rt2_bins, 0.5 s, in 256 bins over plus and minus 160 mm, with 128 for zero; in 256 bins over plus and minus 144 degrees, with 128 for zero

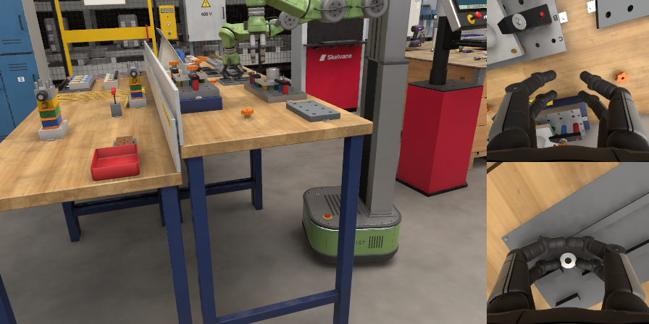R 589 -281 890, -6 -29 -96, -97 23 0, 0, tips 19 -8 131, 18 4 131, -18 19 130, -18 -19 130. L 481 301 1059, 0 0 -100, 0 100 0, 36, tips 18 26 147, 18 -26 147, -18 -26 147, -18 26 147. Base. Camera 542 1795 1225, 1 -93 -37, -100 1 -4

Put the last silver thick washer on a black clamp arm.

0 128 128 137 128 128 128 255 128 128 128 128 128 128 128 127 128 128 129 128 128 128 128 128 128 128 182 128 128 128 128 128 128 128 128 128 128 128 128 128 128 128
